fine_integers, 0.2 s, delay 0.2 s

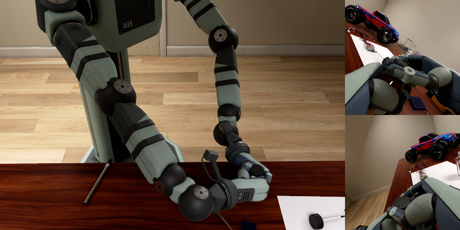R 646 -83 75, -34 88 -31, 93 37 2, 5, tips 20 25 103, 15 46 102, 5 37 47, -8 36 46. L 666 -131 41, 44 -89 -11, -90 -44 1, 0, tips 14 -37 97, 17 -41 103, 4 -34 99, -10 -36 99. Camera 844 -569 659, -54 54 -65, 71 70 -1
64613,-8289,7474,-10985,-16444,-8188,456,1971,2471,10299,1464,4647,10248,505,3727,4741,-841,3635,4600,66564,-13057,4124,16324,-10123,14595,0,1385,-3650,9692,1726,-4117,10256,395,-3430,9852,-971,-3571,9941

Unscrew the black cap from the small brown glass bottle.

64332,-8817,7475,-10854,-16490,-7978,0,1967,6649,7518,2249,1268,7460,527,3778,5245,-838,3618,4651,66436,-12693,4180,16145,-10247,14674,0,1757,-6033,8275,1531,-1850,8874,453,-3320,9772,-933,-3422,9872
